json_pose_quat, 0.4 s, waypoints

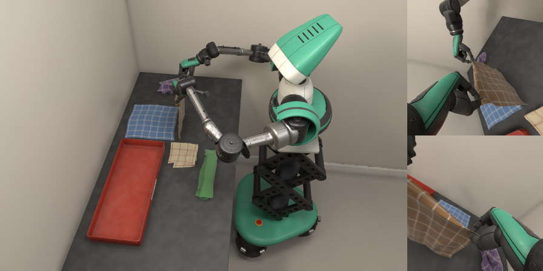R 571 -197 1058, 23 19 -95, 97 6 25, 0, tips 15 40 123, 17 55 124, 7 45 63, -11 43 56, -22 42 51. L 560 19 1108, 40 1 -92, -3 100 -1, 0, tips 15 -37 124, 16 -54 126, 7 -45 65, -11 -42 58, -22 -41 52. Base. Camera 272 1253 2229, 9 -67 -74, -99 -13 0
{"right": {"position": [0.571, -0.197, 1.058], "rotation": [0.023, 0.671, 0.727, 0.148], "gripper": 0.000, "thumb": [0.015, 0.040, 0.123], "index": [0.017, 0.055, 0.124], "middle": [0.007, 0.045, 0.063], "ring": [-0.011, 0.043, 0.056], "little": [-0.022, 0.042, 0.051]}, "left": {"position": [0.560, 0.019, 1.108], "rotation": [0.204, -0.017, 0.979, 0.001], "gripper": 0.000, "thumb": [0.015, -0.037, 0.124], "index": [0.016, -0.054, 0.126], "middle": [0.007, -0.045, 0.065], "ring": [-0.011, -0.042, 0.058], "little": [-0.022, -0.041, 0.052]}, "base": [0.000, 0.000, 0.000]}

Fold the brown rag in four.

{"right": {"position": [0.571, -0.202, 1.071], "rotation": [0.028, 0.685, 0.711, 0.157], "thumb": [0.017, 0.050, 0.120], "index": [0.018, 0.044, 0.120], "middle": [0.007, 0.045, 0.064], "little": [-0.021, 0.042, 0.052]}, "left": {"position": [0.569, 0.019, 1.123], "rotation": [0.215, -0.005, 0.977, 0.002], "thumb": [0.016, -0.050, 0.120], "index": [0.018, -0.039, 0.121], "middle": [0.007, -0.045, 0.063], "ring": [-0.010, -0.043, 0.056], "little": [-0.022, -0.042, 0.051]}}
